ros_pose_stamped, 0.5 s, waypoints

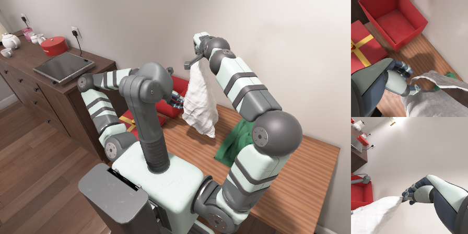R 429 91 473, 42 39 -82, 53 63 57, 0, tips 11 39 105, 18 41 105, 4 43 107, -10 38 103. L 427 179 207, 41 -75 -52, -26 -64 72, 32, tips 13 -17 104, 18 -61 105, 3 -62 105, -10 -62 102. Base. Camera -204 -329 863, 54 50 -67, 59 -80 -11
right_pose: {position: {x: 0.4292, y: 0.0906, z: 0.4727}, orientation: {x: 0.338, y: 0.892, z: 0.271, w: 0.132}}
right_gripper: {position: 0.0000}
right_thumb: {thumb_x: 0.0110, thumb_y: 0.0386, thumb_z: 0.1047}
right_index: {index_x: 0.0179, index_y: 0.0411, index_z: 0.1052}
right_middle: {middle_x: 0.0036, middle_y: 0.0427, middle_z: 0.1069}
right_ring: {ring_x: -0.0105, ring_y: 0.0385, ring_z: 0.1025}
left_pose: {position: {x: 0.4270, y: 0.1793, z: 0.2072}, orientation: {x: 0.871, y: -0.030, z: 0.249, w: 0.422}}
left_gripper: {position: 0.0317}
left_thumb: {thumb_x: 0.0125, thumb_y: -0.0172, thumb_z: 0.1044}
left_index: {index_x: 0.0179, index_y: -0.0615, index_z: 0.1051}
left_middle: {middle_x: 0.0028, middle_y: -0.0615, middle_z: 0.1053}
left_ring: {ring_x: -0.0102, ring_y: -0.0617, ring_z: 0.1023}
base: {forward: 0.0000, left: 0.0000, turn_left: 0.000}

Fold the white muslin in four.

right_pose: {position: {x: 0.4293, y: 0.0906, z: 0.4728}, orientation: {x: 0.338, y: 0.892, z: 0.271, w: 0.132}}
right_gripper: {position: 0.0004}
right_thumb: {thumb_x: 0.0177, thumb_y: 0.0714, thumb_z: 0.0863}
right_index: {index_x: 0.0156, index_y: 0.0221, index_z: 0.0951}
right_middle: {middle_x: 0.0045, middle_y: 0.0294, middle_z: 0.0997}
right_ring: {ring_x: -0.0105, ring_y: 0.0392, ring_z: 0.1017}
left_pose: {position: {x: 0.4292, y: 0.1775, z: 0.2063}, orientation: {x: 0.871, y: -0.030, z: 0.249, w: 0.423}}
left_gripper: {position: 0.0286}
left_thumb: {thumb_x: 0.0126, thumb_y: -0.0202, thumb_z: 0.1044}
left_index: {index_x: 0.0179, index_y: -0.0595, index_z: 0.1051}
left_middle: {middle_x: 0.0038, middle_y: -0.0585, middle_z: 0.1053}
left_ring: {ring_x: -0.0102, ring_y: -0.0587, ring_z: 0.1023}
base: {forward: -0.0001, left: 0.0000, turn_left: 0.000}
